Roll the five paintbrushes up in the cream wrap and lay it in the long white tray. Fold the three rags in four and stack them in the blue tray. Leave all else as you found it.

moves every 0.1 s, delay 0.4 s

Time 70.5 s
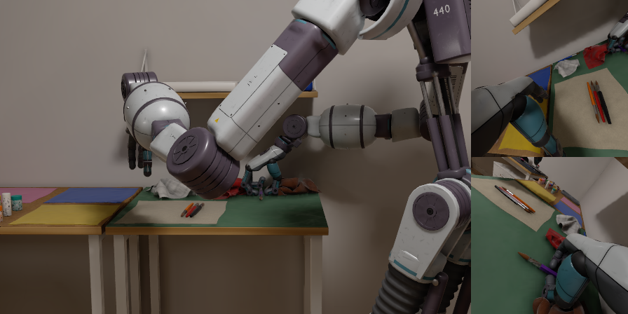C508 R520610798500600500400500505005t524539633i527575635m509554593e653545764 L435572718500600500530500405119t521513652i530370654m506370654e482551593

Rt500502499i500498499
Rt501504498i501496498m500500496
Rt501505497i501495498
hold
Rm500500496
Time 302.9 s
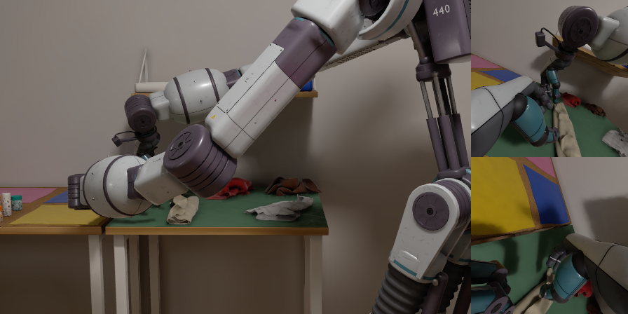C508 R444594751546589498462522590045t521525654i530590655m506590654e539505737 L441594717577547544536525410045t521475653i530409655m506410654e481550591

hold
hold
Re501504497
Re503512495
Re504517493
R501502499e505519493
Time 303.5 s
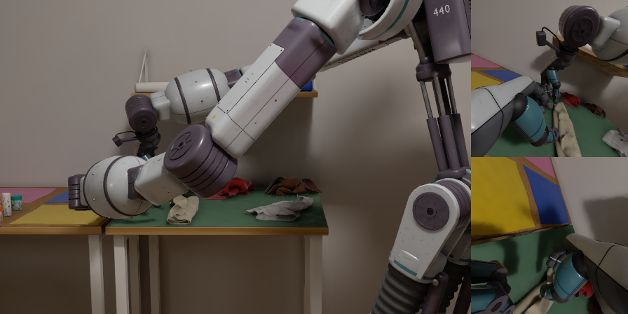C508 R444594751545589498462521590045t521525654i530590655m506590654e540505737 L441594717577547544536525410045t521475653i530409655m506410654e481550591

Re504518492
Re504518490
Re503518488
Re502517487
Re502516487
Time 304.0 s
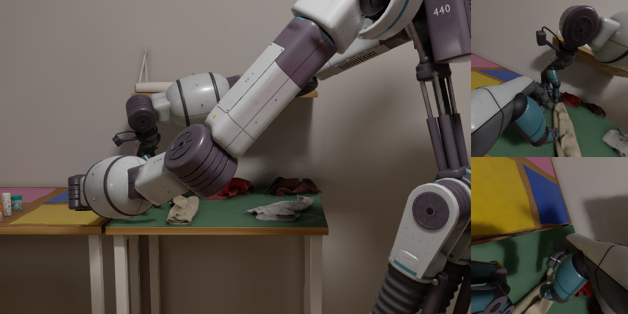C508 R444593751545589498462522590045t521525654i530590655m506590654e542511735 L441594717577547544536525410045t521475653i530409655m506410654e481550591

Re502515486
Re501514485
Re500513484
Re500512484
R501501499
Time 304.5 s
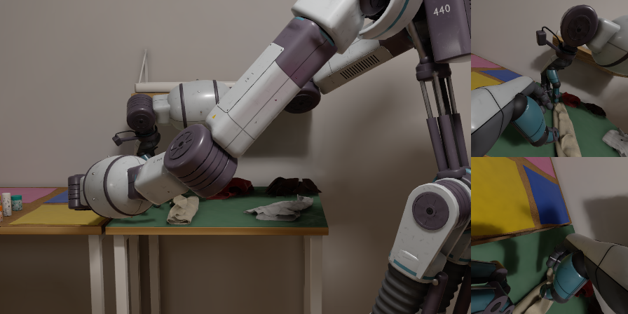C508 R443593751545589498462522590045t521525654i530590655m506590654e543520729 L441594717577547544536525410045t521475653i530409655m506410654e481550591

hold
R500501501
R500500501500500499500
R500500500
R500499500500500500500
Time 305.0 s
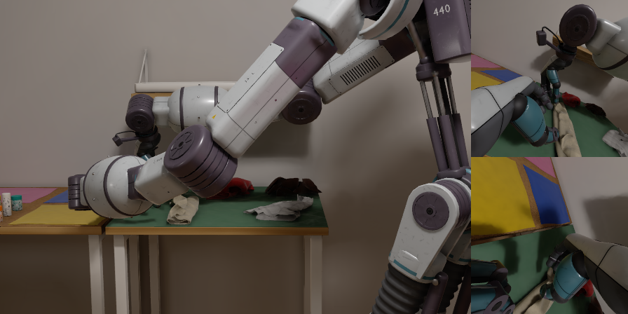C508 R444593751545589498462522590045t521525654i530590655m506590654e544526722 L441594717577547544536525410045t521475653i530409655m506410654e481550591

R500497499500500503500 L499497499500501502500
R502493499500499505500e513511513 L499494498499502506500
R506489499500498507500e522515523 L498491497498502509500
R509487498499497509500e528516529 L499490496497503511500
R513488498498497510500e532516532 L500489497497504513500
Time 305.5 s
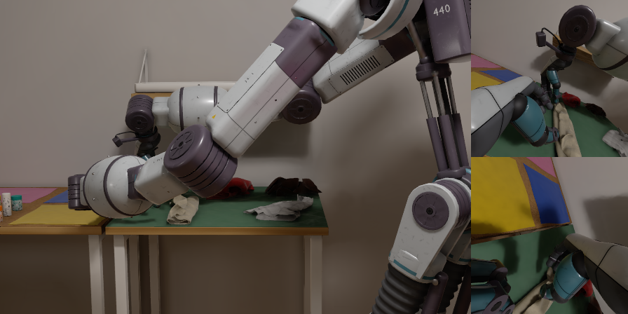C508 R444593751546589498462522590045t521525654i530590655m506590654e544526721 L441594717577547544536525410045t521475653i530409655m506410654e481550591

R515488498498497511500e534513534 L500489498497504514500
R519492498498496510500e536512533 L502492499497504514500
R522494499498495509500e538514528 L503493501496504513500
R528495500498494508500e542517524 L506494503495503513500
R534496499499493507500e547518523 L509494504495503513500
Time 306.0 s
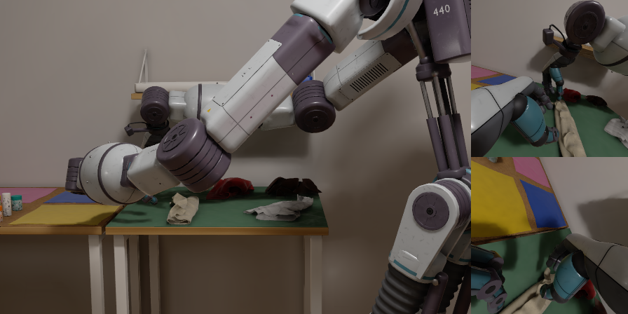C508 R447588750532595500455516588045t521525654i530590655m506590654e557534734 L440590715569561538527527408045t521475653i530409655m506410654e477545586

R539496500499493507500 L511494504495503513500
R543496499498493507500e555522514 L513494505495503513500
R545498500498493507500e557521511 L515496506494504513500
R545499500499493507500e558515513 L515497507494504513500
R542499500500492506500e555508515 L515498508495503512500
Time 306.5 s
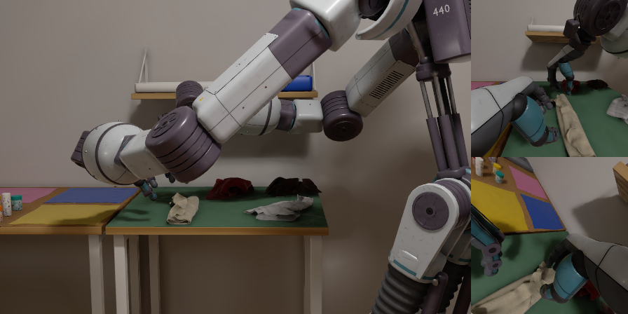C508 R460584749515599501444508583045t521525654i530590655m506590654e579542748 L441588715553580528514525404045t521475653i530409655m506410654e473539581

R540500500500492505500e552504514 L516499510495502511500
R539501501501492504500e551500513 L518501513495501510500
R538501502502491504500e550496513 L519501517496501509500
R537500503502490503500e550493514 L521503523496501508500
R538502503502491503500e550491513 L523507527495501508500
